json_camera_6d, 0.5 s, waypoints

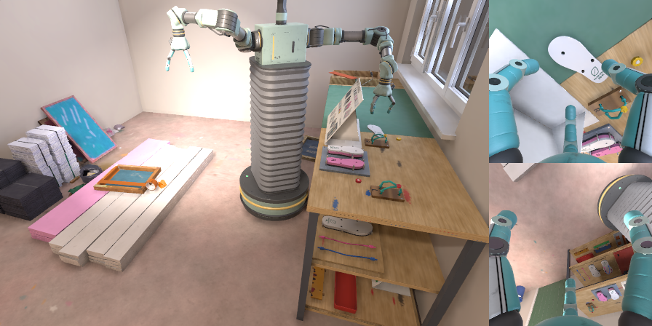R -324 -508 1475, 2 86 52, 97 -14 18, 142, tips 0 -82 147, 71 41 147, -71 41 147. L 773 -307 1606, 3 86 51, 89 21 -40, 91, tips 0 54 146, 47 -27 146, -47 -27 147. Base. Camera 709, -3 -86 -52
{"right": {"position": [-0.324, -0.508, 1.475], "rotation": [-0.228, -0.498, 0.837, 0.973, -0.138, 0.183], "gripper": 0.142, "thumb": [0.000, -0.082, 0.147], "index": [0.071, 0.041, 0.147], "middle": [-0.071, 0.041, 0.147]}, "left": {"position": [0.773, -0.307, 1.606], "rotation": [0.455, -0.468, 0.758, 0.890, 0.215, -0.401], "gripper": 0.091, "thumb": [0.000, 0.054, 0.146], "index": [0.047, -0.027, 0.146], "middle": [-0.047, -0.027, 0.147]}, "base": [0.000, 0.000, 0.000]}

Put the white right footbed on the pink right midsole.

{"right": {"position": [-0.325, -0.507, 1.474], "rotation": [-0.228, -0.498, 0.836, 0.973, -0.139, 0.183], "gripper": 0.142, "thumb": [0.000, -0.082, 0.147], "index": [0.071, 0.041, 0.147], "middle": [-0.071, 0.041, 0.147]}, "left": {"position": [0.773, -0.307, 1.605], "rotation": [0.454, -0.470, 0.757, 0.890, 0.214, -0.402], "gripper": 0.092, "thumb": [0.000, 0.054, 0.146], "index": [0.047, -0.027, 0.146], "middle": [-0.047, -0.027, 0.147]}, "base": [-0.022, 0.020, -0.014]}
